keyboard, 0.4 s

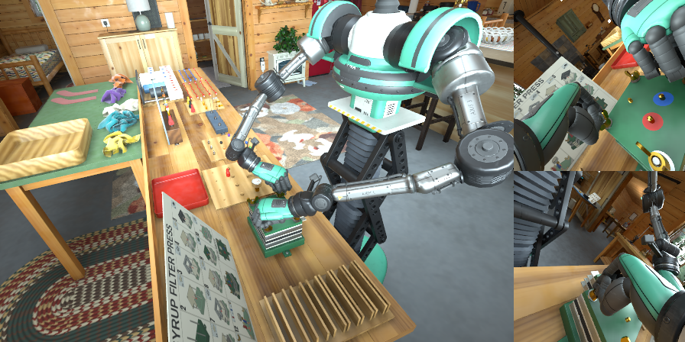R 60 607 714, 31 94 -13, 86 -34 -37, 0, tips 21 44 80, 18 45 123, 6 43 75, -10 40 66, -22 39 60. L -17 605 570, -34 94 8, 91 35 -22, 0, tips 21 -44 80, 17 -47 124, 7 -44 74, -10 -40 66, -22 -38 60. Base. Camera 719, -3 58 81, 100 5 0

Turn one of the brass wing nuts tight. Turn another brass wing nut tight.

R> a23 s10 index -1 5 1 L> d22 w10 index 0 2 0
